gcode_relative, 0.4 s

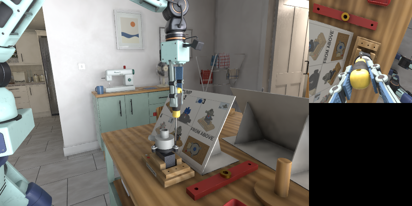R 580 -166 269, 0 0 -100, -82 -57 0, 31. Base. Camera 287 -657 374, 39 90 -20, 91 -40 -4

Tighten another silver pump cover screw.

G91 G1 X1.4 Y1.9 Z-6.0 A-0.2 B0.0 C24.6 S22.3
